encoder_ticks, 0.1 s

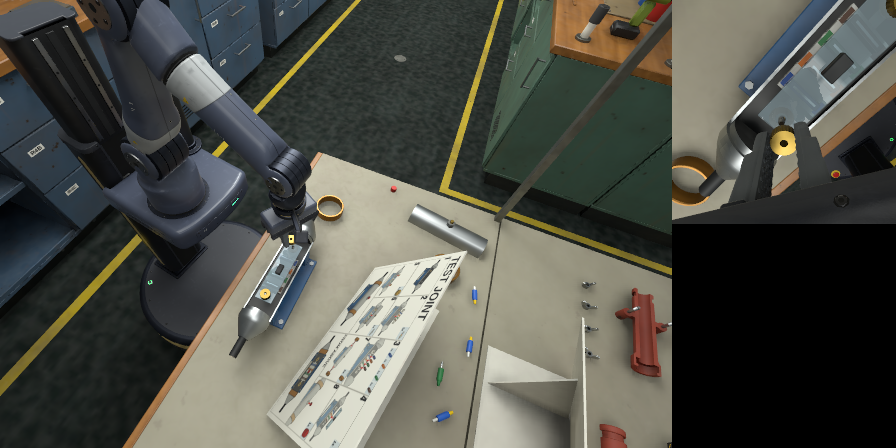R joints -2 22 102 0 56 -156, 433 12 124, 0 0 -100, -38 -92 0, 21. Torso joints 455. Base. Camera 680 -304 785, -23 51 -83, 86 51 8
2026,2299,3203,2046,2690,278,21,455,0,0,2048

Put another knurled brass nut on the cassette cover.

2033,2314,3199,2052,2676,263,14,455,0,0,2048
